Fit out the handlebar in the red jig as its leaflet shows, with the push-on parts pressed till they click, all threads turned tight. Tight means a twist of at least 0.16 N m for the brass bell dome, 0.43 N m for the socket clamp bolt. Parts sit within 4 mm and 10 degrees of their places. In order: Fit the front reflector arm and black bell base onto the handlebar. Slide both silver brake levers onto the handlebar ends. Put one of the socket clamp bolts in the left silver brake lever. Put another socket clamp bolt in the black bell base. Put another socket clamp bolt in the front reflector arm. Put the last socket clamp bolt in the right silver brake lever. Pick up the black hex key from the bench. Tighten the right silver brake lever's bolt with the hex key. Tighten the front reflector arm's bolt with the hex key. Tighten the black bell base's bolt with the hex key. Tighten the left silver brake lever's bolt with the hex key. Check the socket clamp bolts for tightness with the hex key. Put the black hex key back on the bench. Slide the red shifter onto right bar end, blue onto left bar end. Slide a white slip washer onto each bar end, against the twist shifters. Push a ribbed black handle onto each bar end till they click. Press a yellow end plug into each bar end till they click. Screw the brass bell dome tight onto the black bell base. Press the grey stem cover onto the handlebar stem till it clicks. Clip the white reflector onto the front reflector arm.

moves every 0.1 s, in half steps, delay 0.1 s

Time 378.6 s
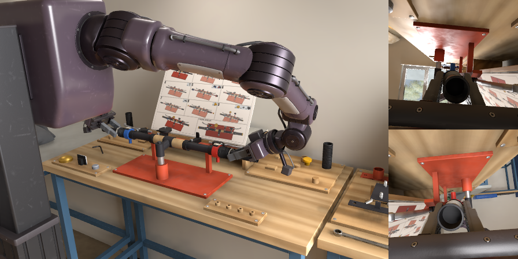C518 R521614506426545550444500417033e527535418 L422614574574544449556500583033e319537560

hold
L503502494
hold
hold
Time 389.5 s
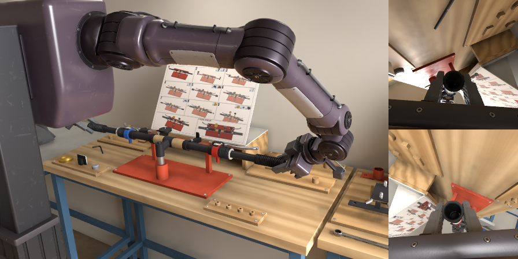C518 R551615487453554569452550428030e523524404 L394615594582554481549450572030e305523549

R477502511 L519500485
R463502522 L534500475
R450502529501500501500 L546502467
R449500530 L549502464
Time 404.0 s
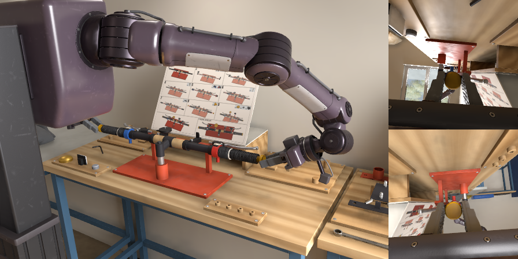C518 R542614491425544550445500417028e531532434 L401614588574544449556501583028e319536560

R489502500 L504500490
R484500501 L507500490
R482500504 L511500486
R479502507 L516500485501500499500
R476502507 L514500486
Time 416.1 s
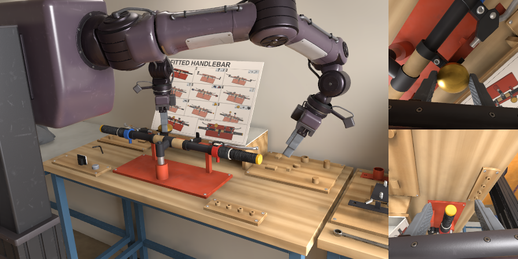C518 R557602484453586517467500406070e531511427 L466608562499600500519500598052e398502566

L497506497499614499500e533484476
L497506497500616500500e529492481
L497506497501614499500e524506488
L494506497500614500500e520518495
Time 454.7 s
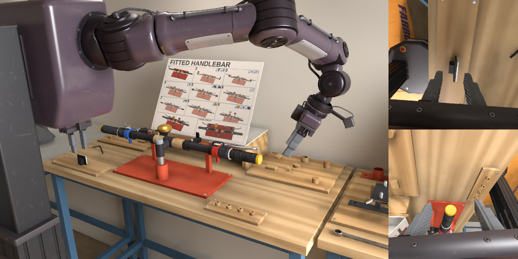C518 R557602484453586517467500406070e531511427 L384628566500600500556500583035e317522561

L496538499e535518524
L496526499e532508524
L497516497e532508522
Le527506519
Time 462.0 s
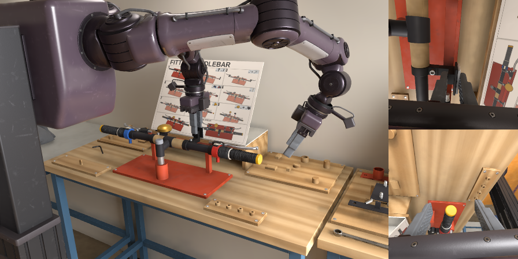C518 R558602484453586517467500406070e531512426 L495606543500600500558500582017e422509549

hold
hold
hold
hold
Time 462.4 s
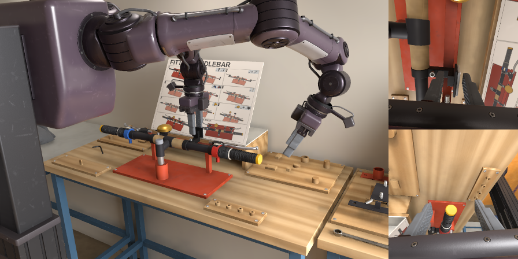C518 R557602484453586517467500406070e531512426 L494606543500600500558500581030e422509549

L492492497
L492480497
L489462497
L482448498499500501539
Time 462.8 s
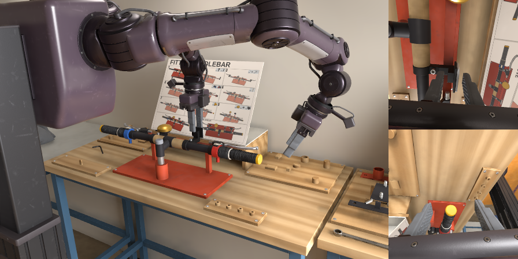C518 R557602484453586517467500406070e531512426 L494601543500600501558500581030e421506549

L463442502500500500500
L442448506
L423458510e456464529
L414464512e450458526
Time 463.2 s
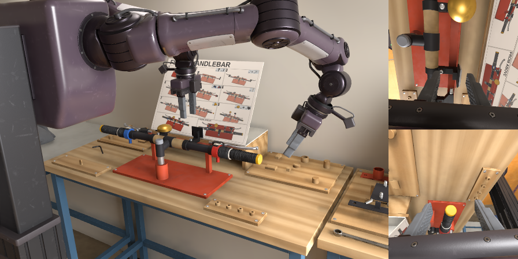C518 R557602484452586517467500406070e531512426 L484589545500600501558499581057e411497556

L419470509e452472525
L428476506499500501500e457486522
L442480504
L455484502
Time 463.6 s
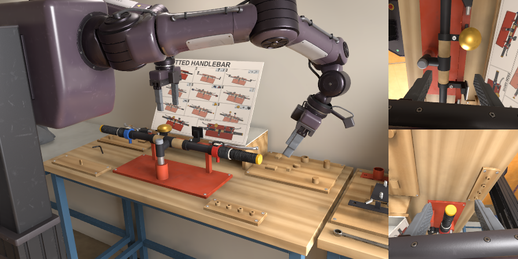C518 R557602484453586517467500406070e531512427 L469583547500600500559499581069e397490562

L469490502
L480496500
L489498497
hold
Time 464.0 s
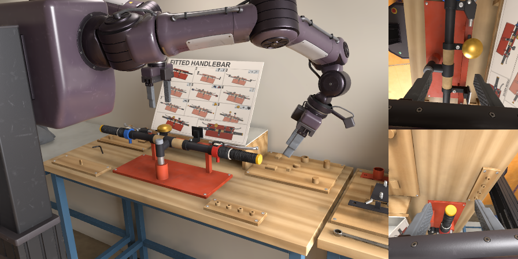C518 R557602484453586517467500406070e531512427 L465581548500600500559500581069e393489564

hold
hold
hold
hold
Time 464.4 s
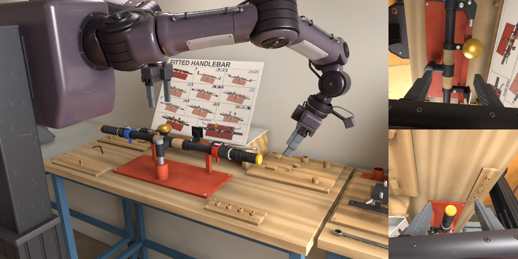C518 R557602484453586517467500406070e531512427 L465581548500600500559500581069e394489564

L494502497
hold
hold
hold
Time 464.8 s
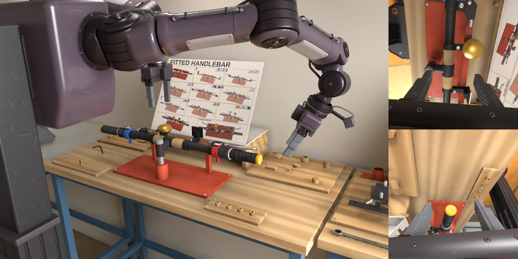C518 R557602484453586517467500406070e531512427 L465581548500600500559500581069e393489564

done
